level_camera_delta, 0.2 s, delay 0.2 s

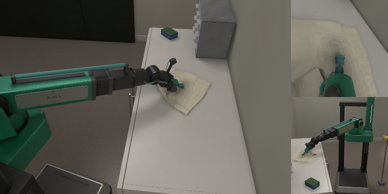R 171 765 866, 73 61 31, 68 -56 -48, 40. Camera 1617, 0 69 72, 100 1 0

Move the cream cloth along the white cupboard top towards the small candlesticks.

R494501432500509501500
